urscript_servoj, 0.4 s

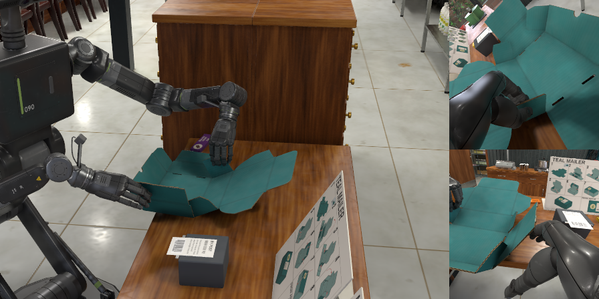R joints 33 40 -49 121 35 -49 59, 431 -28 99, 3 59 -81, 96 22 20, 96, tips 15 -12 123, 21 106 124, 4 106 125, -13 107 122, -27 101 104. L joints 40 41 -16 76 80 -95 -63, 486 329 71, -6 -1 -100, -27 96 0, 0, tips 16 -39 124, 21 -51 126, 4 -51 124, -13 -48 122, -27 -49 109. Torso joints 297. Base. Camera 1431 -1105 929, -48 76 -43, 84 53 0
servoj([0.5701, 0.7022, -0.8524, 2.1156, 0.6164, -0.8581, 1.0238]) # right
rq_move(0) # right
set_thumb([0.015, -0.012, 0.123]) # right
set_index([0.021, 0.106, 0.124]) # right
set_middle([0.004, 0.106, 0.125]) # right
set_ring([-0.013, 0.107, 0.122]) # right
set_little([-0.027, 0.101, 0.104]) # right
servoj([0.6991, 0.7210, -0.2813, 1.3298, 1.4041, -1.6664, -1.1027]) # left
rq_move(255) # left
set_thumb([0.016, -0.039, 0.124]) # left
set_index([0.021, -0.051, 0.126]) # left
set_middle([0.004, -0.051, 0.124]) # left
set_ring([-0.013, -0.048, 0.122]) # left
set_little([-0.027, -0.049, 0.109]) # left
set_torso([0.297])
set_base([0.000, 0.000, 0.0000])

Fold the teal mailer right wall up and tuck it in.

servoj([0.5694, 0.7025, -0.8522, 2.1168, 0.6153, -0.8582, 1.0243]) # right
set_index([0.022, 0.106, 0.124]) # right
set_ring([-0.013, 0.106, 0.122]) # right
set_little([-0.028, 0.104, 0.102]) # right
servoj([0.5001, 0.7905, -0.1849, 1.6036, 1.3718, -1.5023, -1.1055]) # left
set_thumb([0.018, -0.071, 0.107]) # left
set_index([0.019, -0.029, 0.115]) # left
set_middle([0.005, -0.047, 0.122]) # left
set_ring([-0.011, -0.041, 0.119]) # left
set_little([-0.027, -0.050, 0.109]) # left
